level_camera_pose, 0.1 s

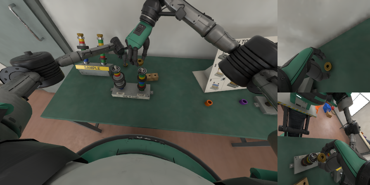R 0 280 338, -1 100 0, -71 -1 -71, 28, tips 15 23 124, 24 66 125, 6 66 125, -10 43 56, -22 42 51. L -108 482 574, 0 100 0, 8 0 -100, 50, tips 15 -14 124, 24 -79 125, 6 -79 125, -10 -40 66, -21 -39 59. Base. Head 8 55. Camera 526, -1 85 52, 100 1 0
R500570334499600500429499429028t500500500i500500500m500500500r500500500l500500500 L473620394500600500508500400050t500500500i500500500m500500500r500500500l500500500 B500500500 E500500

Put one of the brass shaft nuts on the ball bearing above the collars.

R503571331499600499429499429014t502517496i499490497m500494498l501499501 L473620393500600500508500400050t500501500l500500499
